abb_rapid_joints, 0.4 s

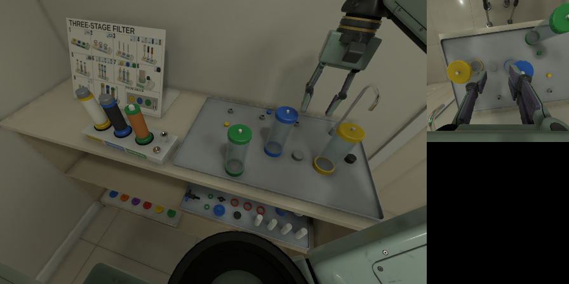R joints 65 115 -71 91 -55 115 -136, 643 -106 1057, -21 4 -98, 13 99 1, 44. Torso joints 601. Base. Head 18 49. Camera 230 24 1327, 62 20 -75, 31 -95 0
MoveAbsJ [64.8,114.6,-71.4,90.5,-54.7,115.1,-135.7], vmax, fine, tool0;
g_MoveTo 44.2;
Set_torso [600.5];
Set_base [0.0,0.0,0.0];
Set_head [17.9,49.0];

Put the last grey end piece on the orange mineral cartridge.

MoveAbsJ [67.2,107.6,-77.9,99.1,-63.3,108.3,-143.4], vmax, fine, tool0;
Set_base [-0.2,-0.1,0.0];
Set_head [17.9,48.9];
